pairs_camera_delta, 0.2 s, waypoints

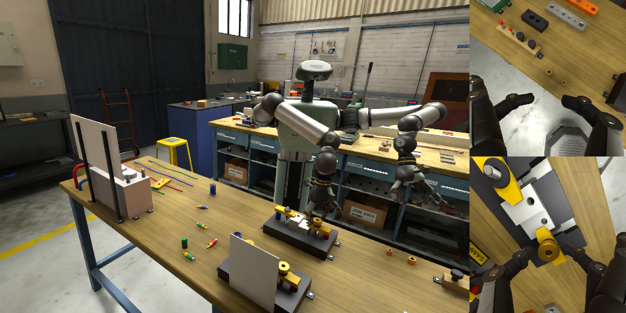R 317 240 933, -2 94 35, 88 -14 44, 46, tips 0 -33 145, 23 103 129, 0 31 146, -23 102 129. L 654 178 892, -6 97 -24, -100 -5 7, 39, tips 0 30 129, 23 -101 131, 0 -28 131, -23 -103 129. Base. Camera 655, 2 -94 -35

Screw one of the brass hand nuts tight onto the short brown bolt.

R: position x=+0 y=+0 z=+0 rotation rx=+0.6 ry=-24.4 rz=-9.1 grip=-1 thumb thumb_x=+0 thumb_y=-1 thumb_z=+0 index index_x=+0 index_y=+0 index_z=+0 middle middle_x=+0 middle_y=+0 middle_z=+0 ring ring_x=+0 ring_y=+0 ring_z=+0 | L: position x=+0 y=+0 z=+0 grip=+1 thumb thumb_x=+0 thumb_y=+1 thumb_z=+0 index index_x=+0 index_y=-3 index_z=-3 middle middle_x=+0 middle_y=+0 middle_z=+0 ring ring_x=+0 ring_y=+0 ring_z=+0 | base forward=+0 left=+0 turn_left=+0.0
